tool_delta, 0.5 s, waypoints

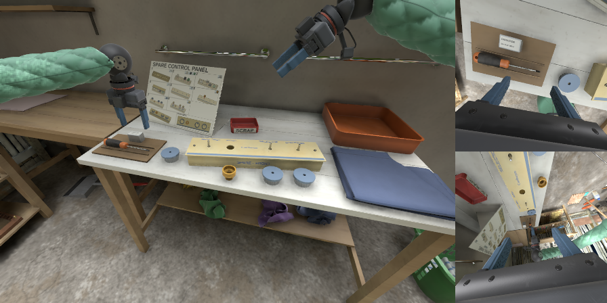R 140 105 530, -70 71 5, -7 0 -100, 82. L -336 308 599, -3 100 1, 97 3 -23, 82. Base. Camera 439, 0 59 81, 100 0 0

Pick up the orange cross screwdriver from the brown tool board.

R500500500 L502463501501501416500 B500500500
